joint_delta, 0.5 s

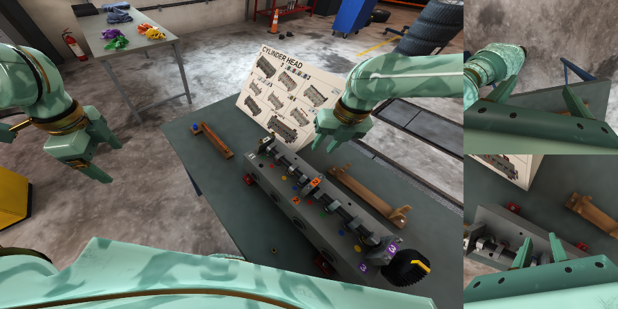R joints 122 41 -125 107 127 -81 82, 463 -216 171, 0 0 -100, -3 -100 0, 34. L joints 123 86 -108 140 136 -116 22, 301 338 216, 0 0 -100, 94 34 0, 92. Torso joints 354. Base. Camera 133 11 532, 59 9 -80, 15 -99 0

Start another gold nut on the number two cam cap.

R469731513568421425312500 L502500501500504497502500 T499 B500500500
